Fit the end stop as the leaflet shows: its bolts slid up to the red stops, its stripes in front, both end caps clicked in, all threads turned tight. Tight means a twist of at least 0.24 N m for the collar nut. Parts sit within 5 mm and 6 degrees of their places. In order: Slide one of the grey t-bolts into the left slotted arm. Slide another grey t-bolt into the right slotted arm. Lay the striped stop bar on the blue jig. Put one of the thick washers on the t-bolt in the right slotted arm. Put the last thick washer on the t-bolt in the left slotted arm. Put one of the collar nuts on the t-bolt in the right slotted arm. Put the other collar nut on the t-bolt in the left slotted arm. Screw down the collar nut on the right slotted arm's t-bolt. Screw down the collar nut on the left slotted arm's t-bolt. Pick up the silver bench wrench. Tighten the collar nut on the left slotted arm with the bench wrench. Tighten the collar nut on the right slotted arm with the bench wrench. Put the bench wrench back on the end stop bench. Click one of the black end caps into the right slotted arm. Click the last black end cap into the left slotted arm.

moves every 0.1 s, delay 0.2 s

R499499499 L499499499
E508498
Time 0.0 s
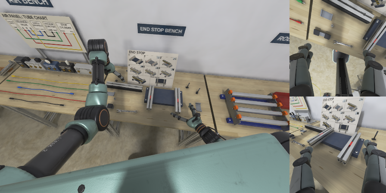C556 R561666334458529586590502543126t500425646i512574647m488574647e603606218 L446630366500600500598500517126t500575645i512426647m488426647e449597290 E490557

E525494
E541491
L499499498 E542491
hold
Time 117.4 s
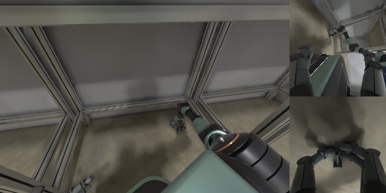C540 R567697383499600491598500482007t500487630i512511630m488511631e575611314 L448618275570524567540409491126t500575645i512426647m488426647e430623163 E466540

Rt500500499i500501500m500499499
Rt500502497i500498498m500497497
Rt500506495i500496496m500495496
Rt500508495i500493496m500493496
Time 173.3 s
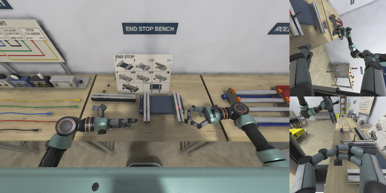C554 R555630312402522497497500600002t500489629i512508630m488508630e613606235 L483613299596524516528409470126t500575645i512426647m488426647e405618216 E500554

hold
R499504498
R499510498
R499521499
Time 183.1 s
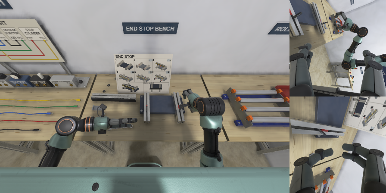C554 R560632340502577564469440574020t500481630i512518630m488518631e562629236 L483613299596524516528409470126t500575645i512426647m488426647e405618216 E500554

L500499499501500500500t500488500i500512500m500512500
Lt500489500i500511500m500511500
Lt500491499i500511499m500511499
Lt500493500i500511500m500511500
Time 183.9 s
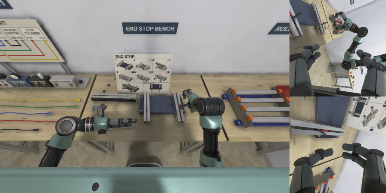C554 R560632340502577564469440574020t500481630i512518630m488518631e562629236 L483613299596524516528409469087t500556646i512451647m488451647e405618216 E500554

L500499498t500492500i500503500m500503500
Lt500498500i500506500m500506500
Lt500501500i500502500m500502500
Lt500498500
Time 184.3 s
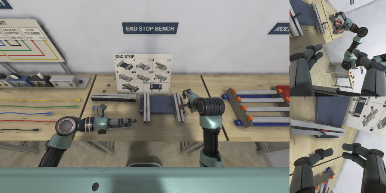C554 R560632340502577564469440574020t500481630i512518630m488518631e562629236 L483613299596524516528409469076t500550646i512456647m488456647e405618216 E500554

Lt500492500i500505500m500505500
Lt500497500i500499500m500499500
Lt500499500 B501496493
B503489481
L502500499 B504480466
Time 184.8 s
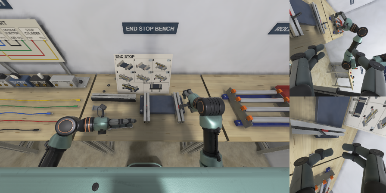C554 R561632340502577564469440574020t500481630i512518630m488518631e563629236 L483613299596524516527409469072t500546646i512457647m488457647e405618216 E500554

B506471452
B507465441
B507460432
B507455425
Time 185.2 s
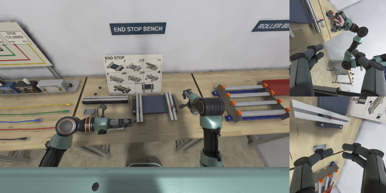C554 R561632340502577564469440574020t500481630i512518630m488518631e564629236 L483613299596524516528409469074t500546646i512455647m488455647e406618215 E500554

B508454423
B508455423
B507459428
B507462435
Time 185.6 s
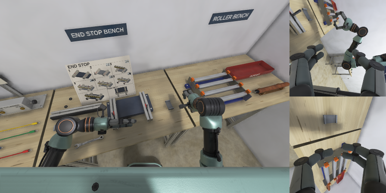C554 R560632340502577564469440574020t500481630i512518630m488518631e565629234 L483613299596524516528409469074t500546646i512455647m488455647e407618218 E500554

B506468446
B505476458
B503484472
B501493487
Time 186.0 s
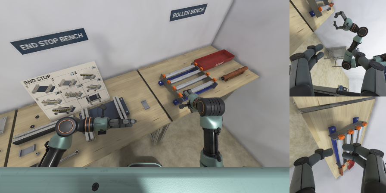C554 R560632340501577564469440574020t500481630i512518630m488518631e561629235 L482613299596524516528409469074t500546646i512455647m488455647e403618215 E500554

hold
hold
hold
hold
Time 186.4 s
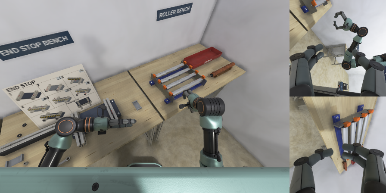C554 R560632340501577564469440573020t500481630i512518630m488518631e562629236 L483613299596524516528409469074t500546646i512455647m488455647e404618215 E500554

hold
hold
hold
hold
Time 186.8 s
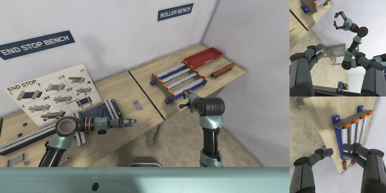C554 R560632340502577564469440574020t500481630i512518630m488518631e562629236 L483613299596524516528409469074t500546646i512455647m488455647e405618215 E500554

L495501501504503502500
L490504503509506504500
L481508508517512508500
L472512512524518511500
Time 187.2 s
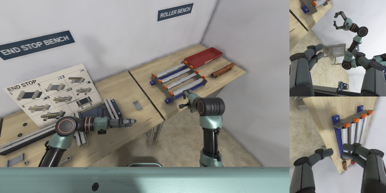C554 R560632340502577564469440574020t500481630i512518630m488518631e562629236 L481614300596525513529412463074t500546646i512455647m488455647e402617218 E500554

L464514515530522513500
L459516516535524514500
L457517515537526514500
L457516514537526513500
